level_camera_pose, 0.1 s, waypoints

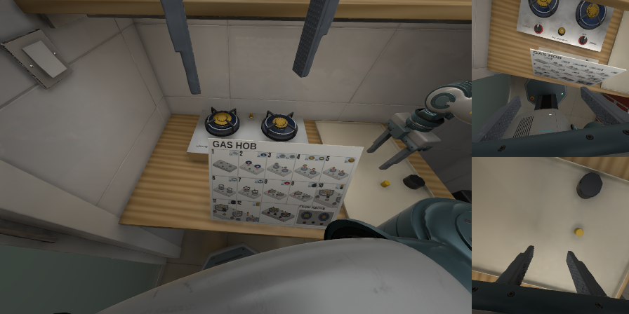R 547 490 359, -1 100 -1, 7 -1 -100, 70. L 18 91 198, 1 100 0, 96 -1 27, 128. Base. Camera 586, 0 80 60, 100 0 0
R637622340499600499507499400070 L505523299501600500596499527128 B500500500

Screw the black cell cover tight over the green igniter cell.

R665628330500600500524500403070 L505523299500600500596500527128
